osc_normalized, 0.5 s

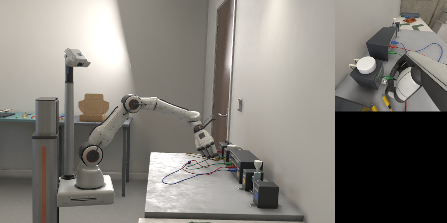R 790 -52 31, 52 -9 -85, -28 -96 -7, 1, tips 24 50 154, 26 80 157, 9 64 89, -15 61 80, -31 60 72. Base. Camera 13 -1872 507, 24 96 -11, 97 -24 3

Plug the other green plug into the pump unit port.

[0.051, -0.009, -0.004, 0.000, 0.000, 0.000, 1.00, 0.013, 0.093, -0.051, 0.017, -0.087, -0.055, -0.002, -0.001, -0.007, 0.003, -0.002, 0.003, -0.004, -0.002, -0.008, 0.000, 0.000, 0.000]
